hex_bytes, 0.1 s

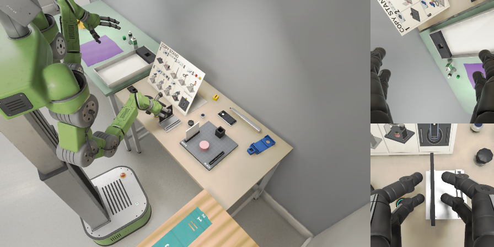R -123 1106 966, 49 77 42, 65 0 -76, 26, tips 18 -21 147, 18 21 146, -18 21 146, -18 -21 147. L -429 764 1239, 46 79 40, -84 53 -7, 126, tips 18 74 147, 18 -74 147, -18 -74 147, -18 74 147. Base. Camera 1203, 0 79 62, 100 0 0

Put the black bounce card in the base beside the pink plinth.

7F880480B800800800CB3800800800800800800800800800800800800800800800800800800000800800800800800800800800800800800800800800800
